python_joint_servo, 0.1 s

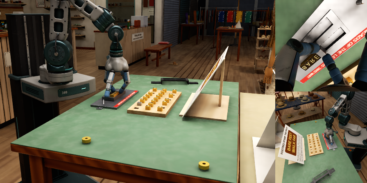R joints 19 -69 -2 138 -2 43 25, 374 145 47, -1 3 -100, 90 43 0, 15, tips 0 -17 157, 116 0 145, 0 17 157, -116 0 145. Torso joints 577. Base. Camera 1358 -717 400, -68 69 -27, 71 70 0
arm.servo_j([0.340, -1.204, -0.028, 2.412, -0.039, 0.745, 0.445])
arm.gripper.move(0.015)
arm.move_thumb(0.000, -0.017, 0.157)
arm.move_index(0.116, 0.000, 0.145)
arm.move_middle(0.000, 0.017, 0.157)
arm.move_ring(-0.116, 0.000, 0.145)
torso.move(0.577)
base.move(0.000, 0.000, 0.000)

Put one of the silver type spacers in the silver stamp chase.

arm.servo_j([0.341, -1.204, -0.029, 2.413, -0.038, 0.745, 0.445])
arm.gripper.move(0.012)
arm.move_thumb(0.000, -0.016, 0.156)
arm.move_middle(0.000, 0.016, 0.157)
